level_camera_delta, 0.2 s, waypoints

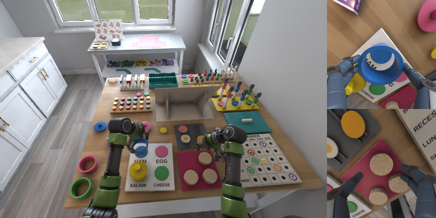R 235 748 406, 0 100 0, 85 0 -52, 82, tips 0 -50 146, 12 49 147, -12 49 147. L -132 732 454, 1 100 0, 70 -1 71, 88, tips 0 53 146, 12 -51 146, -12 -52 146. Base. Camera 1691, 0 71 70, 100 0 0

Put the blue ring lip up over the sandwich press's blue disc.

R500500500500500500501i500500500m500500500 L502507502501500500483t500490500i500507501m500507501 B500500500
